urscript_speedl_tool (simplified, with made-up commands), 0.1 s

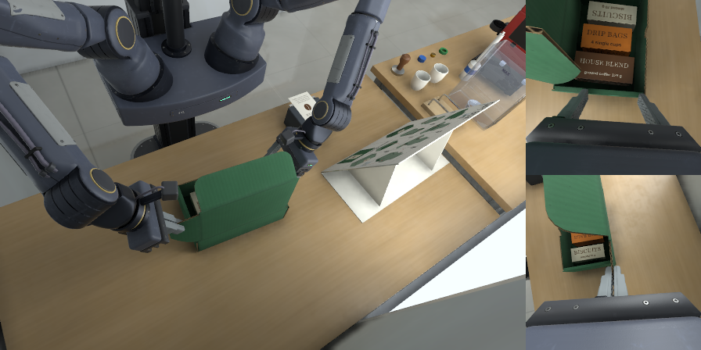R -82 622 234, 47 87 17, 34 0 -94, 2. L 141 732 445, -43 88 -20, -42 0 91, 86. Base. Camera 817, 13 85 50, 99 -15 0

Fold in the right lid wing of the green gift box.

right: speedl(in_tool([0.002, -0.007, 0.000, -0.17, -0.06, 0.34]), a=5)
right: rq_move(255)
left: speedl(in_tool([0.000, 0.000, 0.000, 0.00, 0.00, 0.00]), a=5)
left: rq_move(56)
set_base([0.000, 0.000, 0.00])
